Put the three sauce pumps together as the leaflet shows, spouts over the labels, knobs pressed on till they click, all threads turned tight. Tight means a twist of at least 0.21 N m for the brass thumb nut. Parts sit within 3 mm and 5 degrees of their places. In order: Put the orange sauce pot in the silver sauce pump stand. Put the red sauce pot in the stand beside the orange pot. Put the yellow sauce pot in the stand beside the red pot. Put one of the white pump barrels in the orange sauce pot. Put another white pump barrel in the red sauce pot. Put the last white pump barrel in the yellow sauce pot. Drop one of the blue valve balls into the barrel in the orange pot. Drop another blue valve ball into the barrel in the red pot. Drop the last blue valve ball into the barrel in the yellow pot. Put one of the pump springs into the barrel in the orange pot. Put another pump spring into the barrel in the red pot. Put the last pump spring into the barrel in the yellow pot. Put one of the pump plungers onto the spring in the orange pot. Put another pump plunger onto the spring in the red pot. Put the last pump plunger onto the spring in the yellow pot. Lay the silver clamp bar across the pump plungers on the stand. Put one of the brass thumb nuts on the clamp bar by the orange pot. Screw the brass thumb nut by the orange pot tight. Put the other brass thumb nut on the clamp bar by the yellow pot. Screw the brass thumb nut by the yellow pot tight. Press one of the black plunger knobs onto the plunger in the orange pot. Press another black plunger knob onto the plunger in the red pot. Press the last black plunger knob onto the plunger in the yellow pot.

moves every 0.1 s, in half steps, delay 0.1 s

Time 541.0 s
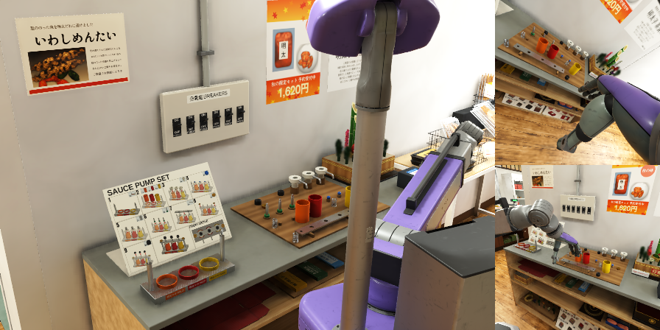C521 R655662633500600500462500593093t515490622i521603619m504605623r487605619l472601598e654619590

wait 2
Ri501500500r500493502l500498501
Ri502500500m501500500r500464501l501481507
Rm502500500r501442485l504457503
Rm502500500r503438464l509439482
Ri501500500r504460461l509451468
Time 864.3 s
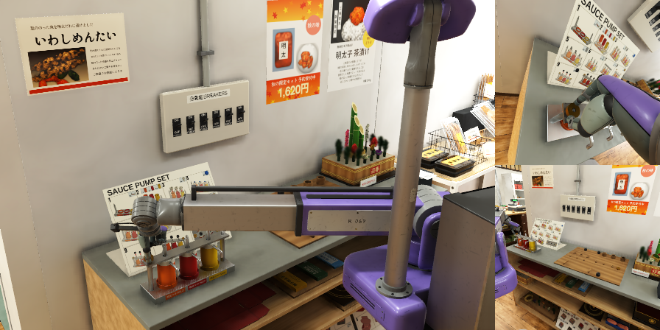C521 R427695573499600499498501600005t515529622i517565623m507532570r492528564l483531557e457645546

hold
hold
R500498502500496500500t502513496i500488497r500500499
R500498502500488500500t499500500i500499500r500500501
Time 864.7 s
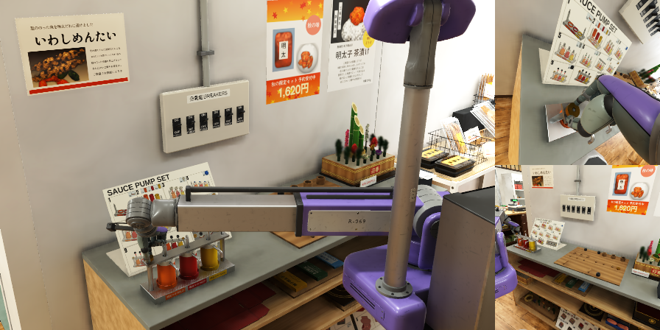C521 R427695573500600500505500600005t516529622i517565623m507532570r492528564l483531557e455645546

R502498502500472500500t500499500i500501500r499500500
R502498502500452500500r500500499
R502498502498426500500t500500499i501500500r500500499
R502498502498406500500t500499500i501501500
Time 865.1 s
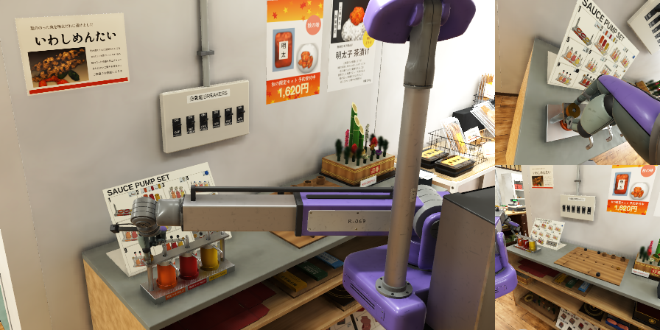C521 R427695573501600500487500599008t516527622i517567623m507532570r492528565l483531557e460645547

R502498500498394502500t499496499i500504500m500500501r500500501
R500496500500390502500t499496500i499506500m500501508r499501506l499501504
R500496500500392502500t499497500i498504500m500501511l500500508
R502498502498392502500t499499500m500502511l500501510
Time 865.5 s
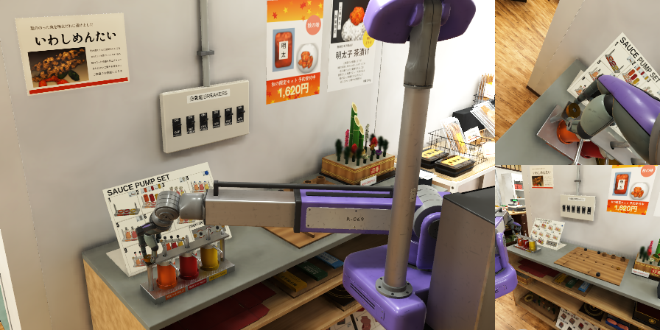C521 R427695573502600500427501569013t516523622i517571623m507533572r492528566l483531558e474645556

R502498502498390502500i499499499m500503509r500501504l500500506
R500496502498390502500t500501500i499499500m499503506r500501503l500501504
R500496500496390502500m499501503r500501503
R500498500496390502500m500501502r500501503l500501502
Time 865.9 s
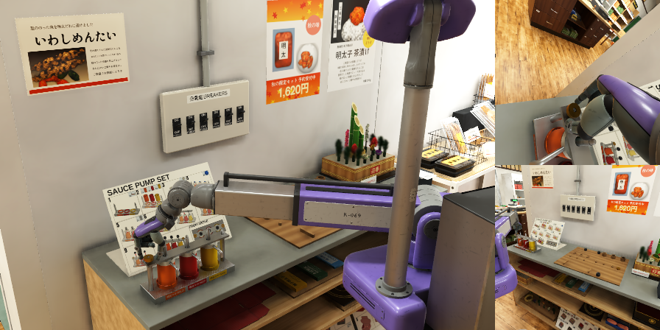C521 R426695573502600501400502503016t515522622i516572623m507535584r492530574l482531566e479645572

R500498502496388502500r500501503l500501502
R500498502496396502500l500501502
R500496500496430500500m500500501l500500503
hold
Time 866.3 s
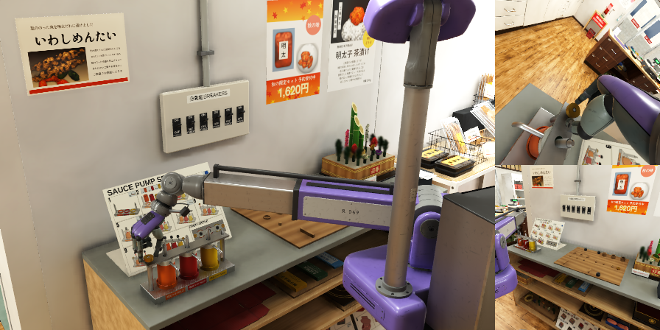C521 R426695573500600501419501442016t515523622i515572623m507536586r492531577l482533568e470645588

R504496498498492500500l500500501
R504498500l500500501
hold
hold
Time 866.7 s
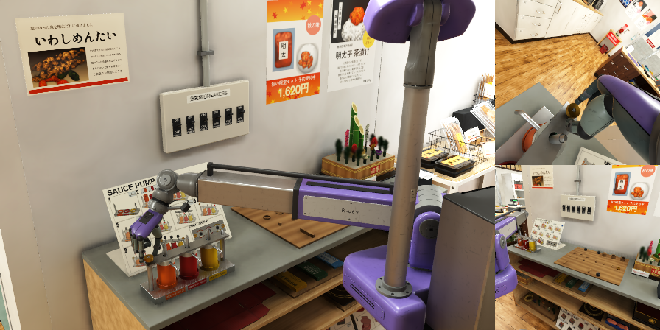C521 R426695573500600500433500425016t515523622i515572623m506536587r492531578l482532570e467645590

R502498500500502500500t500503500i501492499
R502498500500504500500t500505500i501491499
hold
R502498500500504500500t500504500i500502500
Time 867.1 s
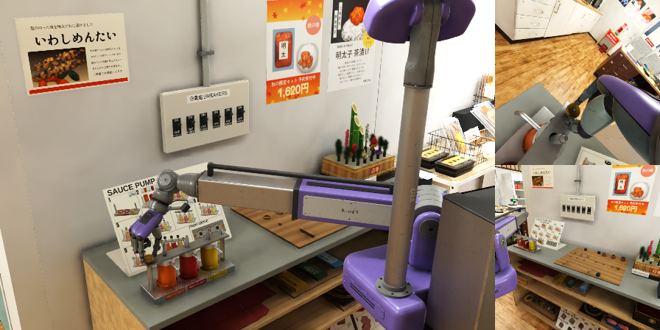C521 R426695573500600500432500426011t515525622i516568623m506536587r492531578l482532570e467645590

R504498500500504500500t500499500
R504498500500506500500t501508498i501492499m500499498r500499498l501500499
R502498500500508500500t501517494i502482496m500498496r500499496l501499496
R502498500500516500500t502523491i503475493m500498496l502499496
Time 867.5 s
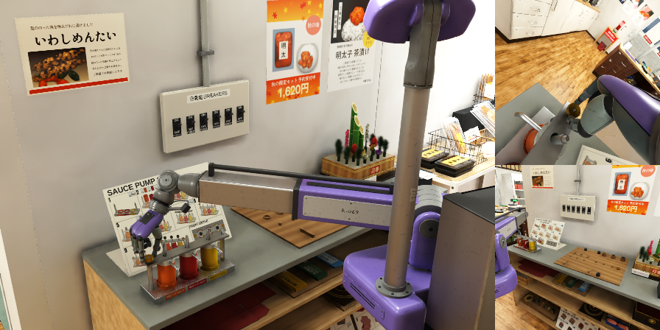C521 R426695573500600500430500428009t515528622i516569623m506536587r492531578l482532570e468645590

R502498500500530500500m500498496r500499496l502499496
R502498500500546500500m500498496r500499496l502500496
R502498500500572500500t503522492m500498496r500499496l501499496
R502498500502592500500m500499496r500499496l501499496
